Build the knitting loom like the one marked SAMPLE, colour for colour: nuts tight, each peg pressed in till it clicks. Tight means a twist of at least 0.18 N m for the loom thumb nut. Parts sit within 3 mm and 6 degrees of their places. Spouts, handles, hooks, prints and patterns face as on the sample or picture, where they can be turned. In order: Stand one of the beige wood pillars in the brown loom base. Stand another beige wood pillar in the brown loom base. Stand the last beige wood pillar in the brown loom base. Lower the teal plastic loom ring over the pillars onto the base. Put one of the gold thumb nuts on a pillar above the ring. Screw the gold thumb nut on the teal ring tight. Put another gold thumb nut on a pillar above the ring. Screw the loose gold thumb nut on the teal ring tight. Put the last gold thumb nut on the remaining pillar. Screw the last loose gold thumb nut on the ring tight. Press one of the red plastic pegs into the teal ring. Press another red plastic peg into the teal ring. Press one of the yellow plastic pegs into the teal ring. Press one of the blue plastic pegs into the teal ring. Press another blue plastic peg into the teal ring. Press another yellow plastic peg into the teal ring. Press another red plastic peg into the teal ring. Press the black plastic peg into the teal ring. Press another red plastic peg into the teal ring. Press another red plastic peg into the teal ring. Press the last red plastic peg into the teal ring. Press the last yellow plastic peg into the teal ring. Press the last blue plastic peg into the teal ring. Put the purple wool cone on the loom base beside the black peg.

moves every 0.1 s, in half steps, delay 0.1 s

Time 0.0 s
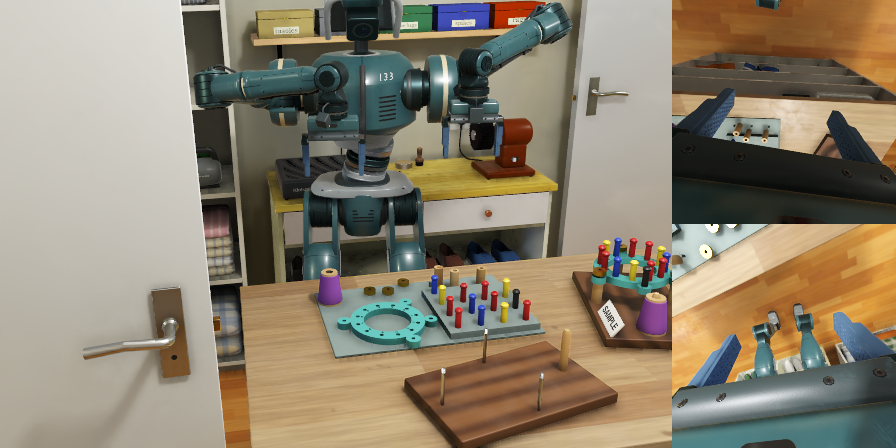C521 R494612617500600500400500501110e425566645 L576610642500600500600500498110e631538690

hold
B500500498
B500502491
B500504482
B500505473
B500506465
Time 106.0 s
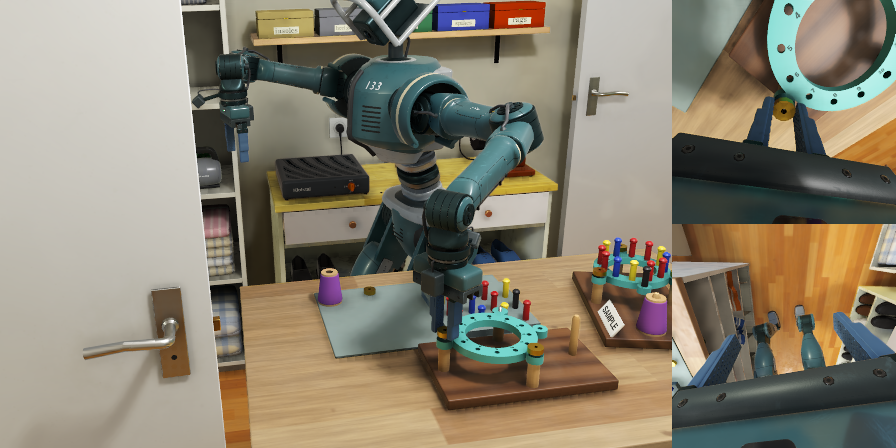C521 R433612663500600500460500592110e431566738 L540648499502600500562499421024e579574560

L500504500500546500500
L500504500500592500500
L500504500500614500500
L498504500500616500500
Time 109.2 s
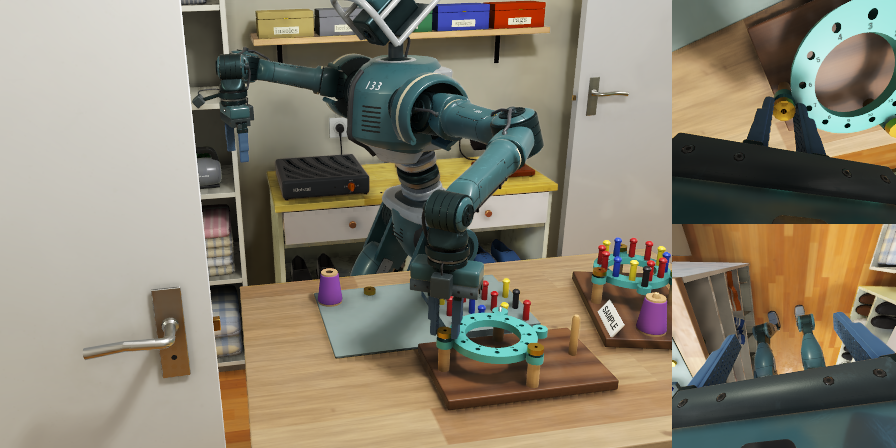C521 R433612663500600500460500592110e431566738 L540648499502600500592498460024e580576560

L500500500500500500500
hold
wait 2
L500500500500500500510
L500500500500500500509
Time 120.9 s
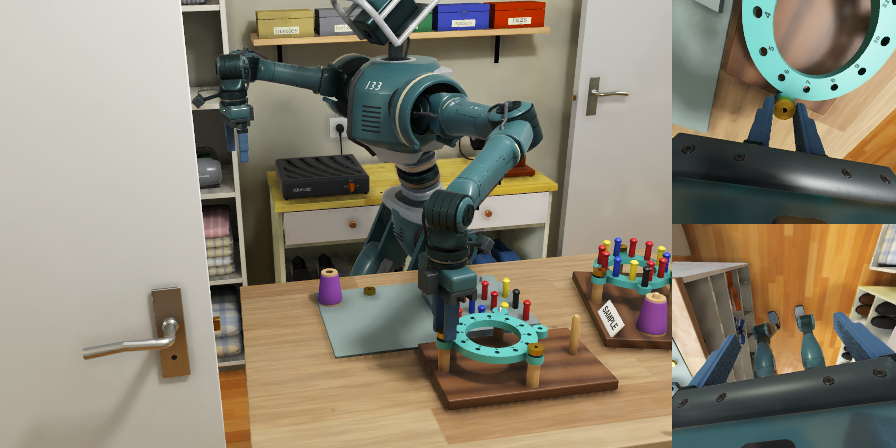C521 R433612663500600500460500592110e431566738 L540648499502600500536499407023e579573560

L500502500500576500500
L500502500500606500500
L500502500500616500500
L500502500500618500500
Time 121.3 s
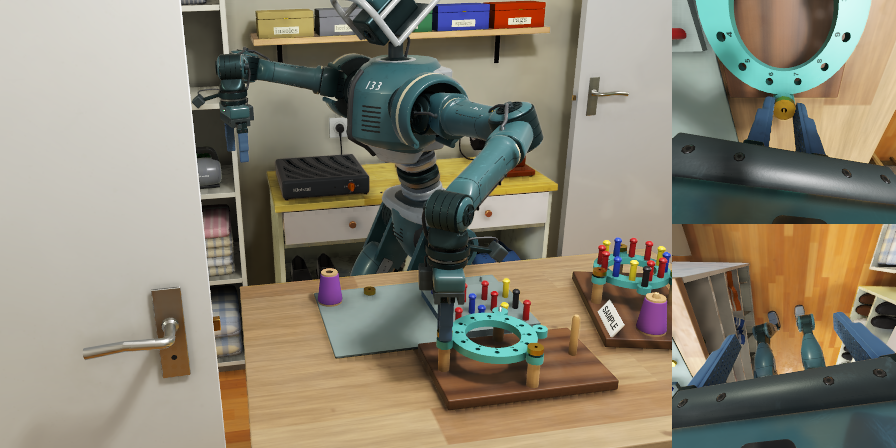C521 R433612663500600500460500592110e431566738 L540648499502600500482500402023e579574560

L500502500500618500500
L500502500500620500500
L500502500500618500500
L500502500500618500500
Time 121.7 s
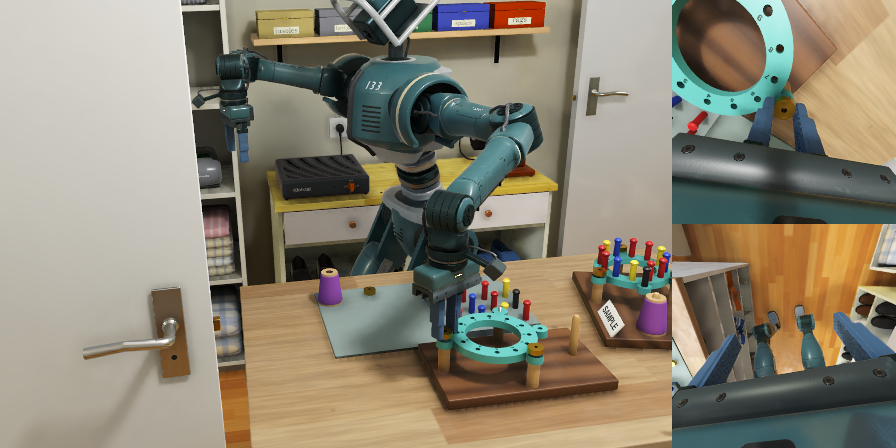C521 R433612663500600500460500592110e431566738 L540648499502600500415502448023e579574560

L500502500500618500500
L500504500500618500500
L500504500500618500500
L498504500500618500500
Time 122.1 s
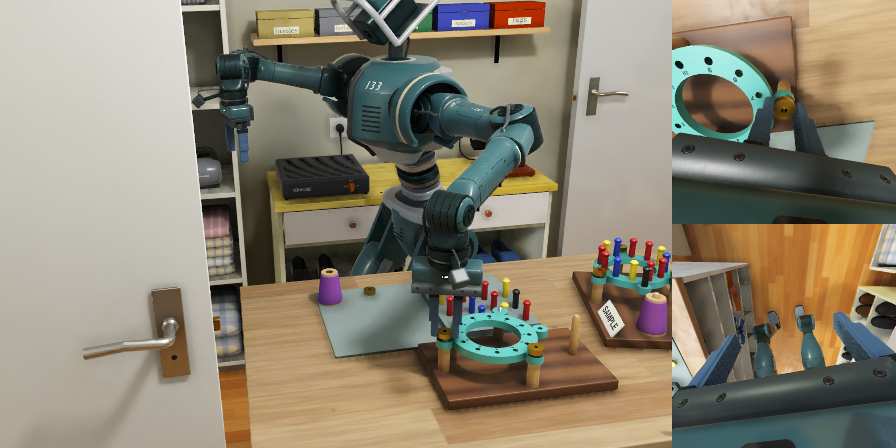C521 R433612663500600500460500592110e431566738 L540648499502600500402502520023e580575560

L498504500500618500500
L498504500500620500500
L498504500500618500500
L498504500500618500500
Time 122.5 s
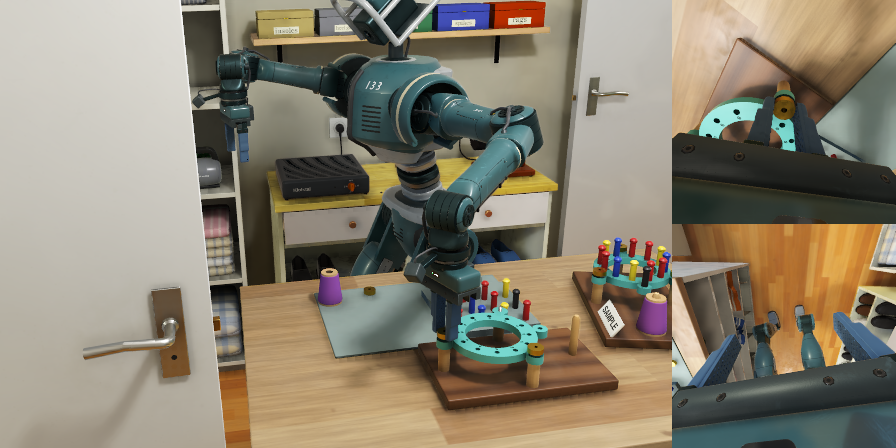C521 R433612663500600500460500592110e431566738 L540648499502600500459500591023e580575560

L498504500500616500500
L498504500500618500500
L498504500500618500500
L498504500500620500500
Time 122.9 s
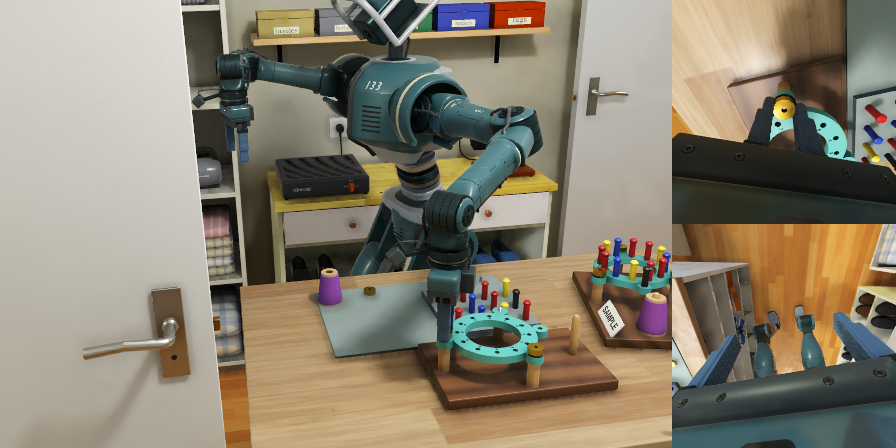C521 R433612663500600500460500592110e431566738 L540648499502600500541499591023e580576560

L498504500500618500500
L498504500500618500500
L498504500500620500500
L498504500500618500500
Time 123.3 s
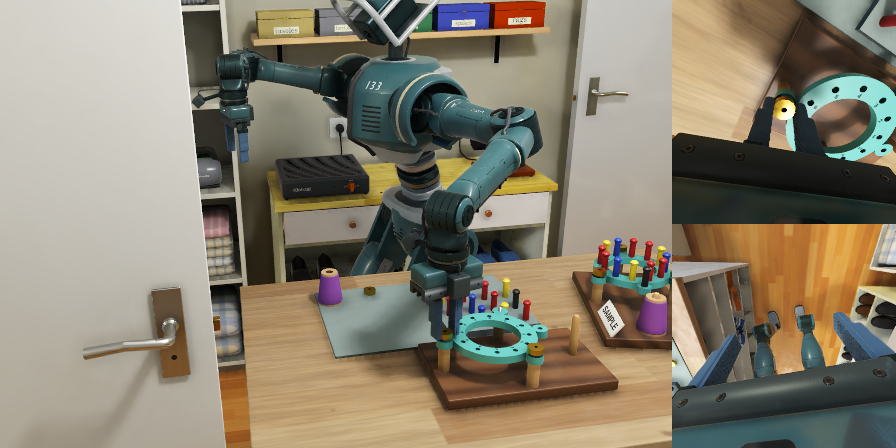C521 R433612663500600500460500592110e431566738 L540648499502600500595498530023e580576560

L500504500500618500500
L500504500500588500500
L500504500500544500500
hold
